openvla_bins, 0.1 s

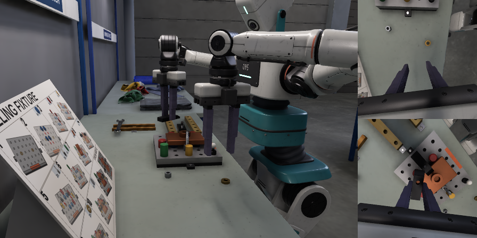R -38 -12 1028, -1 97 25, 71 18 -68, 28. L 102 76 702, -2 97 24, 95 -6 30, 52. Base. Camera 372, 2 -97 -25

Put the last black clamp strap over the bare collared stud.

137 131 114 128 99 121 1 128 128 128 128 128 128 103 128 128 128
